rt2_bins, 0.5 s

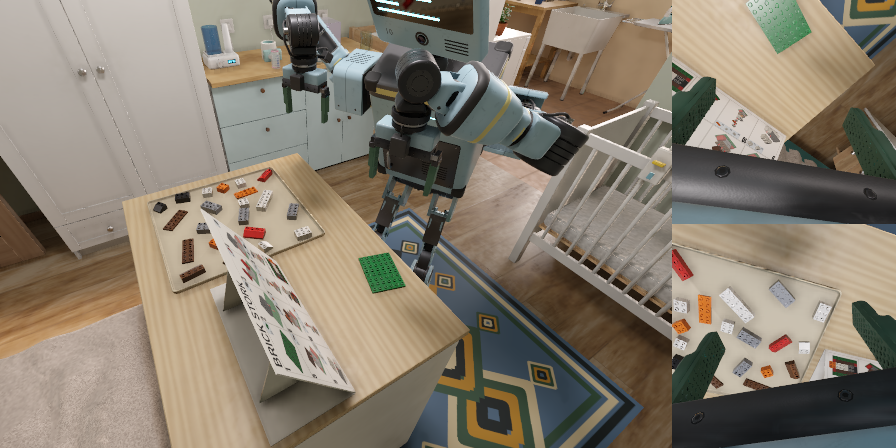R 339 -273 1175, 0 0 -100, 0 100 0, 110. L 522 85 1184, 0 0 -100, 0 100 0, 110. Base. Camera 1090 261 1583, -64 -37 -67, -51 86 2

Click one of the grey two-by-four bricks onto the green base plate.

0 128 128 128 128 128 128 0 128 128 128 128 128 128 0 176 117 143
